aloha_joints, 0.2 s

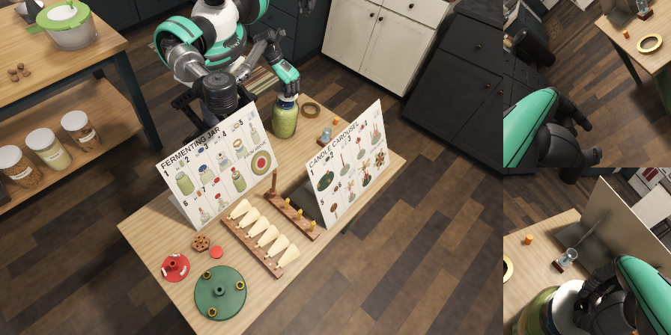R joints 102 30 -94 134 -121 94 -77, 358 -2 231, 0 1 -100, 100 1 0, 15, tips 15 32 125, 21 61 126, 4 61 124, -12 56 122, -28 58 109. L joints -45 31 90 129 98 -97 -32, 179 494 262, -1 0 -100, -96 27 0, 12, tips 15 -28 125, 15 -66 126, 6 -43 74, -10 -40 66, -21 -39 59. Torso joints 279. Base. Camera 729 -860 1040, -30 48 -82, 85 53 -1
[-0.788, 0.536, 1.570, 2.251, 1.703, -1.694, -0.561, 0.12, 0.015, -0.028, 0.125, 0.015, -0.066, 0.126, 0.006, -0.043, 0.074, -0.010, -0.040, 0.066, -0.021, -0.039, 0.059, 1.789, 0.532, -1.642, 2.340, -2.121, 1.634, -1.338, 0.15, 0.015, 0.032, 0.125, 0.021, 0.061, 0.126, 0.004, 0.061, 0.124, -0.012, 0.056, 0.122, -0.028, 0.058, 0.109, 0.279, 0.000, 0.000, 0.000]

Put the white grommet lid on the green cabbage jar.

[-0.788, 0.536, 1.570, 2.251, 1.703, -1.694, -0.561, 0.13, 0.015, -0.028, 0.125, 0.015, -0.066, 0.126, 0.006, -0.044, 0.074, -0.010, -0.040, 0.065, -0.021, -0.039, 0.059, 1.776, 0.530, -1.662, 2.340, -2.146, 1.627, -1.329, 0.00, 0.017, 0.040, 0.122, 0.021, 0.054, 0.124, 0.004, 0.058, 0.124, -0.012, 0.056, 0.122, -0.028, 0.058, 0.109, 0.279, 0.000, 0.000, 0.001]
